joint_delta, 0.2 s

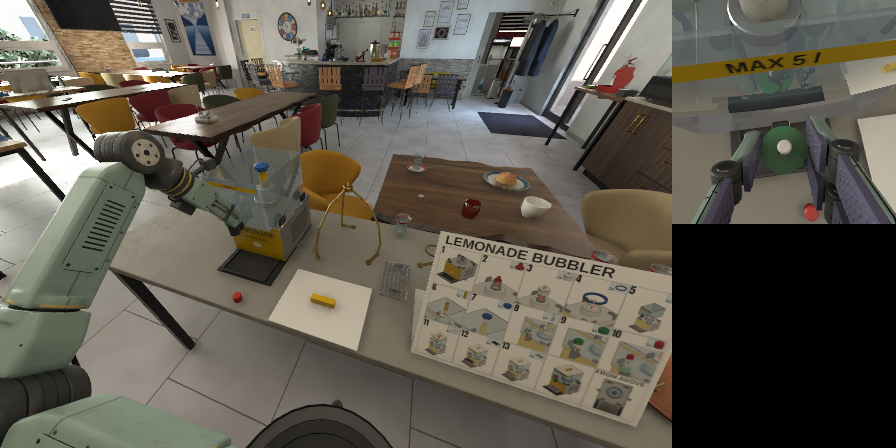R joints -73 86 58 95 84 92 13, 761 189 229, 42 -30 -86, -59 -81 0, 34. Torso joints 599. Base. Camera 241 -14 580, 77 -13 -62, -16 -99 0

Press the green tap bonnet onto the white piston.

R498496501504502497500466 B500500500
